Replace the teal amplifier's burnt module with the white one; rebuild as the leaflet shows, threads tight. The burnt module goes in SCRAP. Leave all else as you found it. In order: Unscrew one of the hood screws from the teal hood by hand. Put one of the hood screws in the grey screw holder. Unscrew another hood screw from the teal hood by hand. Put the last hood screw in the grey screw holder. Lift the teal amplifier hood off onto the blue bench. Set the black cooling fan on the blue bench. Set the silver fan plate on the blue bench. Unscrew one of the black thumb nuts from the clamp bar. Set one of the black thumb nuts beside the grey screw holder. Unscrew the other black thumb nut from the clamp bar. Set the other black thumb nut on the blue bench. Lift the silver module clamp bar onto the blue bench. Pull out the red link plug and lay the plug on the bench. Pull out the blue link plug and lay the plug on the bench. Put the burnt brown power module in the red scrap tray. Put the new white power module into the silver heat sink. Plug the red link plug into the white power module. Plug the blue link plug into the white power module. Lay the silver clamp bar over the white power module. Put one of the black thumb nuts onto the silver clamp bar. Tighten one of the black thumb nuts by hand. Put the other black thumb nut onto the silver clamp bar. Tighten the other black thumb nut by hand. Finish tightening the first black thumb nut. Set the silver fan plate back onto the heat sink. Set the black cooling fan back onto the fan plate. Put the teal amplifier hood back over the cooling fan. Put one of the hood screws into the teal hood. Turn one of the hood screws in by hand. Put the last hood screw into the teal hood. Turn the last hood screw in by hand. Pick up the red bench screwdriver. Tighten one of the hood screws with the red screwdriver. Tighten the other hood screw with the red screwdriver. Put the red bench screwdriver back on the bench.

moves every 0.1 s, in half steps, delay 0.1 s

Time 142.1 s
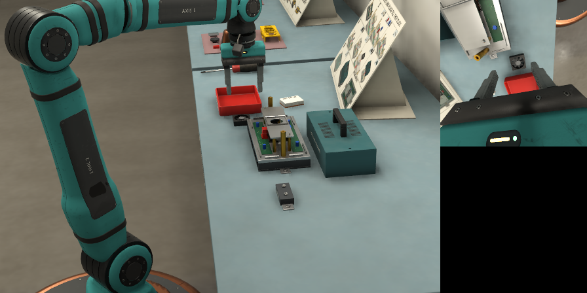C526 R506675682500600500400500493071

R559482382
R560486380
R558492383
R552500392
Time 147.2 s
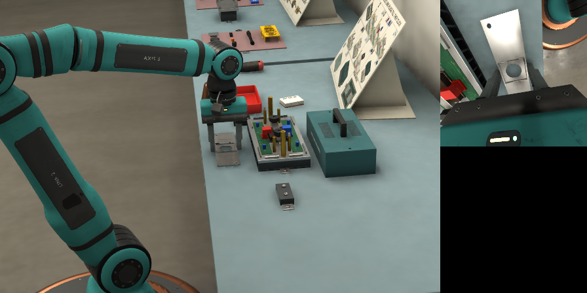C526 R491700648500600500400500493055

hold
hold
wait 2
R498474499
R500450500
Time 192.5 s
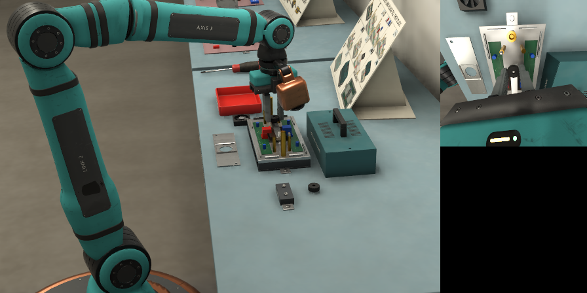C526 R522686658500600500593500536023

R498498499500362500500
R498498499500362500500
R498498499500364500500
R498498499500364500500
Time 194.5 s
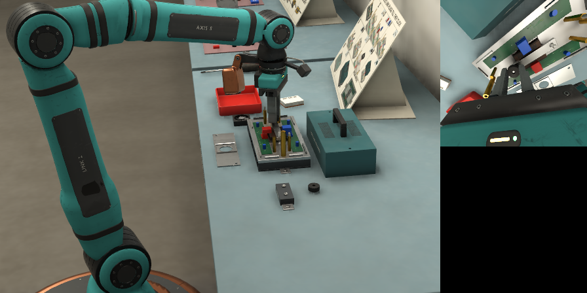C526 R522686658500600500478500402023

hold
hold
R498498499500498500500
hold
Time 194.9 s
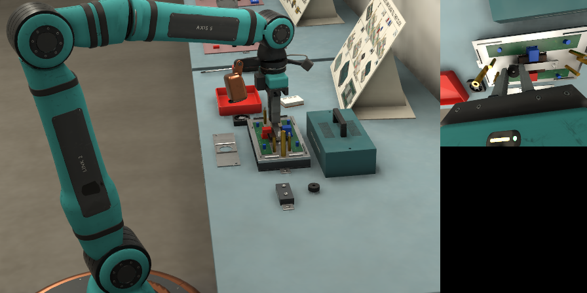C526 R522686658500600500519500402023

hold
R498498499500500500511
hold
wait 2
R498498499500508500500
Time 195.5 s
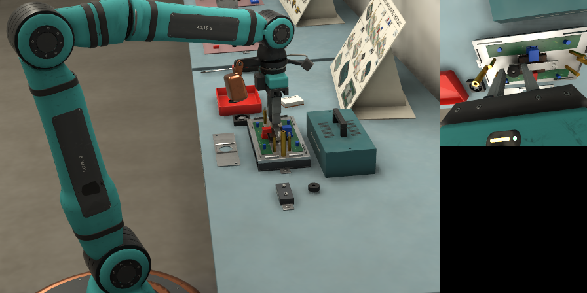C526 R522686658500600500519500402034

R498498499500546500500
R498498499500590500500
R498498499500624500500
R498498499500636500500
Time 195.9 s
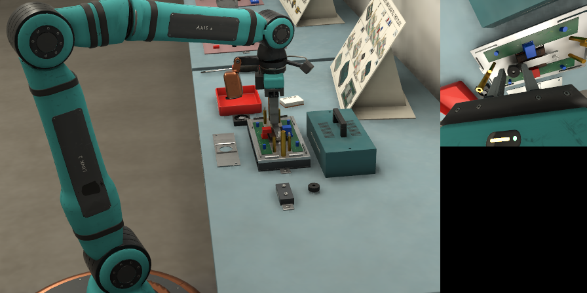C526 R522686658500600500487500401034

R499498497500638500500
R499498497500638500500
R498498499501638498500
R498498499501638498500
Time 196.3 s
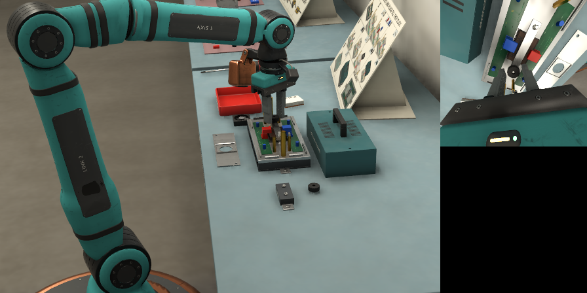C526 R522686658500600500419500442034

R498498499501638498500
R498498499500638500500
R498498499500636500500
R498498499500636500500
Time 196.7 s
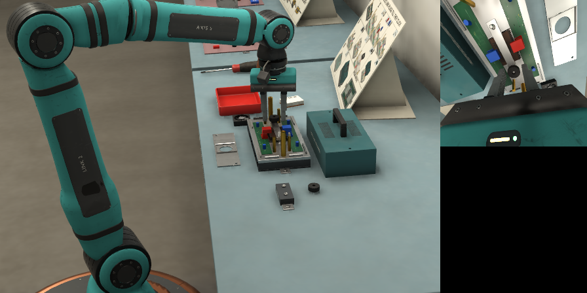C526 R522686658500600500402500521034

R498498499501636498500
R498498499501638498500
R498498499501638498500
R498498499500638500500
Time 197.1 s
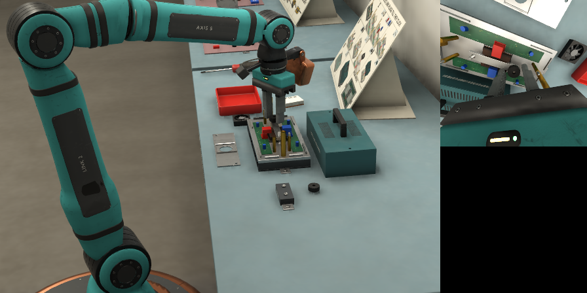C526 R522686658500600500449500586034

R498498499500638500500
R498498499500638500500
R498498499500638500500
R498498499500638500500
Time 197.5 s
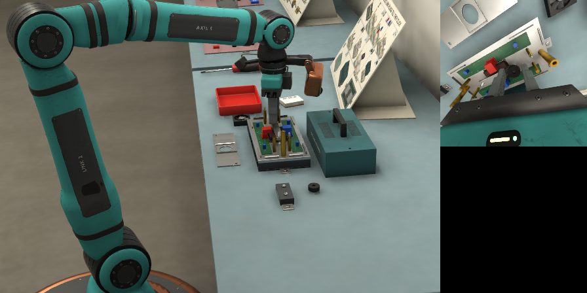C526 R522686658500600500529500596034

R498498499498638499500
R498498499498636499500
R498498499500636500500
R500498500500630500500
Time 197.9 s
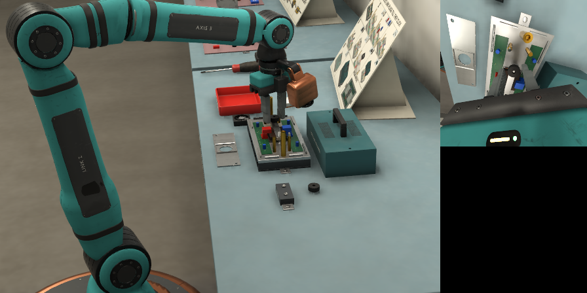C526 R522686658500600500590500544034

R500498500500592500500
R499498502500548500500
R498498499
hold
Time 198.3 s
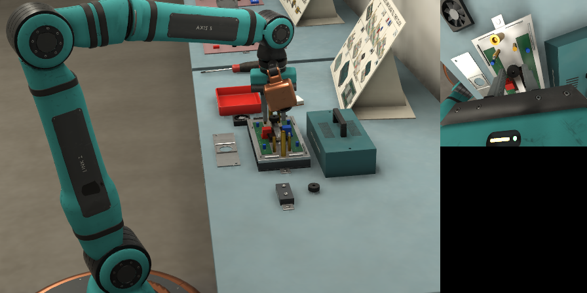C526 R522686658500600500600500494034

hold
R498498499500498500466
hold
R498498499500500500500
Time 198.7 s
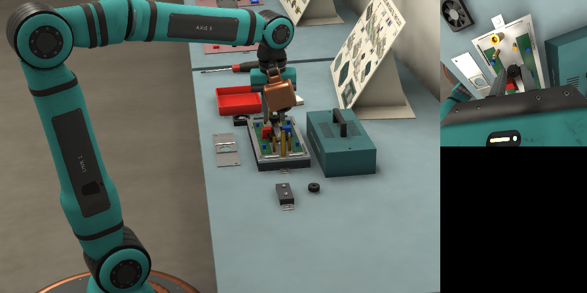C526 R522686658500600500600500495023

hold
R498498499500476500500
R498498499500432500500
R498498499500390500500
R498498499500368500500
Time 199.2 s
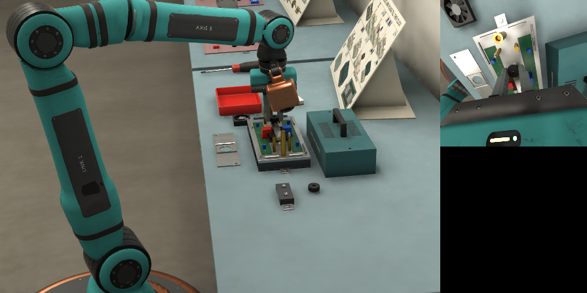C526 R522686658500600500600500508022

R498498499500362500500
R498498499500362500500
R498498499500362500500
R498498499500364500500
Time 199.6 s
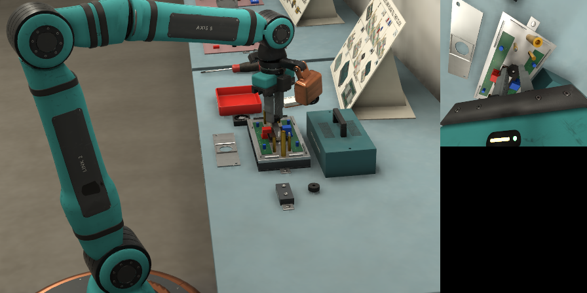C526 R522686658500600500563500577022

R498498499500362500500
R496498498500362500500
R496498498500362500500
R496498498500362500500
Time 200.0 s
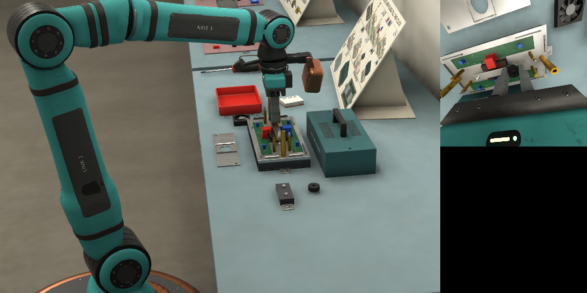C526 R522686658500600500486500599022

R496498498500362500500
R496498498500362500500
R497498497500364500500
R497498497500364500500
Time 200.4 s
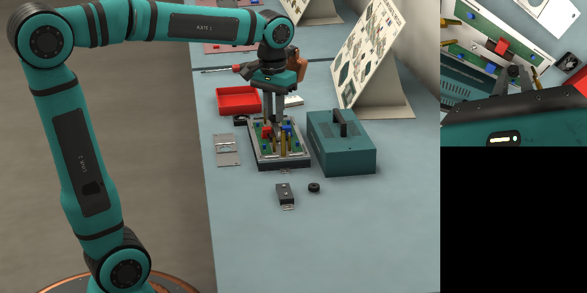C526 R522686658500600500418500557022

R497498497500362500500
R499498497500362500500
R499498497500362500500
R499498497498362499500
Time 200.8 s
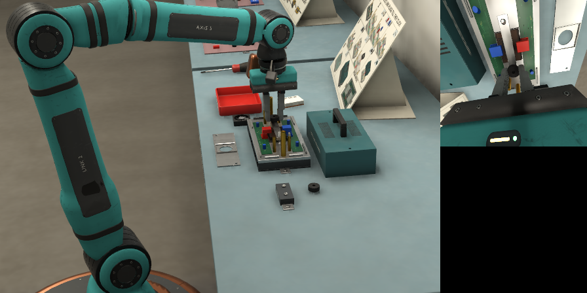C526 R522685658500600501402500478022

R499498497498362499500
R499498497498362499500
R499498497498364499500
R499498497498362499500
